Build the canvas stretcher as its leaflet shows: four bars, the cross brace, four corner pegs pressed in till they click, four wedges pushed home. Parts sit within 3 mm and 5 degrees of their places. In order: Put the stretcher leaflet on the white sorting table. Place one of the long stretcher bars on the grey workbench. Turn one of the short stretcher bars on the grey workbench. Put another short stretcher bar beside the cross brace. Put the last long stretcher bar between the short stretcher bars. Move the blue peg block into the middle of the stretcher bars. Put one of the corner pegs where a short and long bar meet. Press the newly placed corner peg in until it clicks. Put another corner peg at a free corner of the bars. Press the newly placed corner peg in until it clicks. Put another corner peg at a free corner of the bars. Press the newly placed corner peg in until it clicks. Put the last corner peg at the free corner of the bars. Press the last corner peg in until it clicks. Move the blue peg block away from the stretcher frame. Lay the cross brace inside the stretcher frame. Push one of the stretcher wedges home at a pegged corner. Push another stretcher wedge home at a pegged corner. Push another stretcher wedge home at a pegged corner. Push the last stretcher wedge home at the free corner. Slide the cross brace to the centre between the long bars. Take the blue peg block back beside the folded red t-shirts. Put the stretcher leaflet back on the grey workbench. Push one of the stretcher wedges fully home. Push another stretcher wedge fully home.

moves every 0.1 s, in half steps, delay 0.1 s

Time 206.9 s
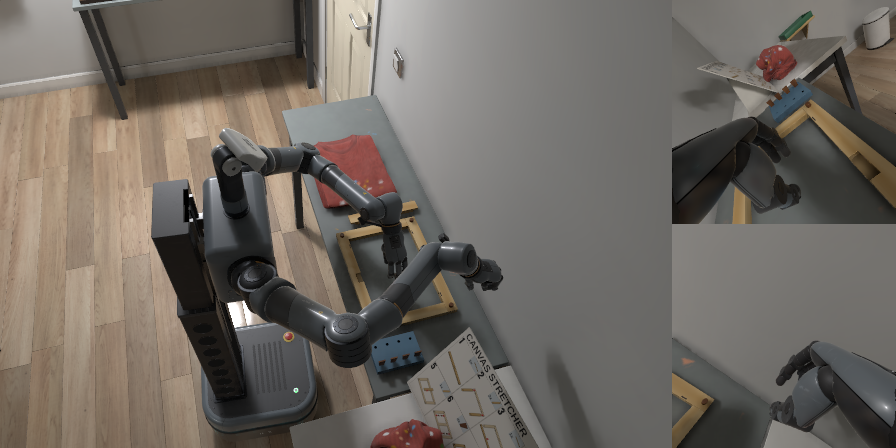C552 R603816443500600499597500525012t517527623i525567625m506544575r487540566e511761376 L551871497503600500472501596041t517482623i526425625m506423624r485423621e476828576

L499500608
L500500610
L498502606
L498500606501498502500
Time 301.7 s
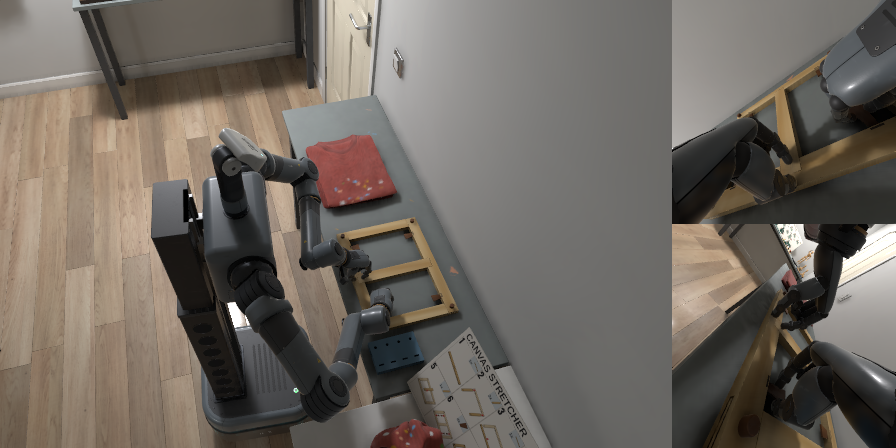C552 R545888463536592515492487599005t516531623i525560625m506545563r486543556e499805361 L526884492501600501413501450005t516469624i525439625m506457575r487460567e476839566

R492500497
Lt502500500
hold
R500500500
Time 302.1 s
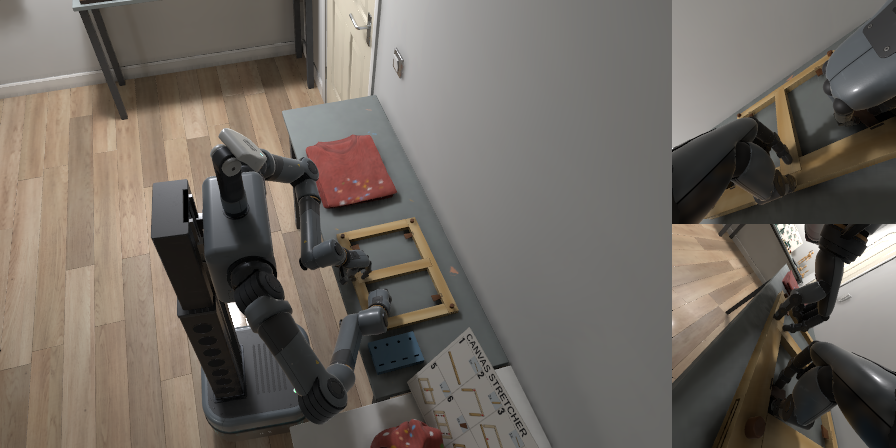C552 R544888463536592515492487599005t517531623i525560625m506545563r486543556e498805360 L526884492501600501413501450005t516469623i525439625m506457575r487460567e476839566

Lt502499500
hold
hold
R497502499
R492502497 L500506500
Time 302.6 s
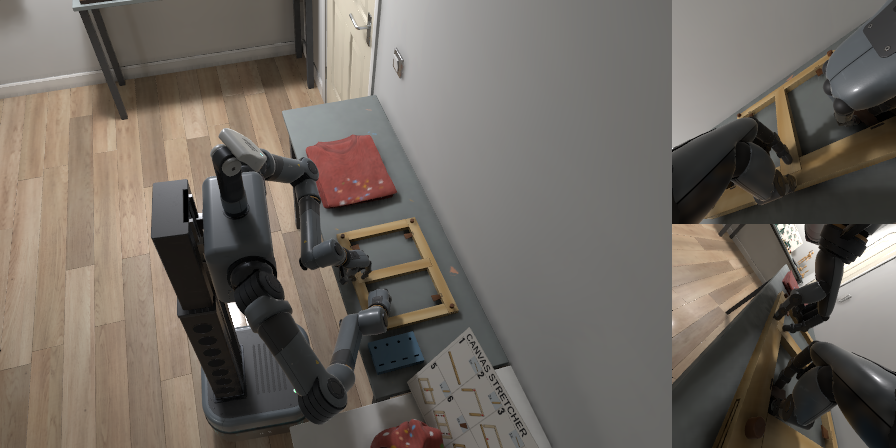C552 R544888463536592515492487599005t517531623i525560625m506545563r486543556e498805360 L526884492501600501413501450005t516469623i525439625m506457575r487460567e476839566

R490502498
R490502498
R489502496
R491502495
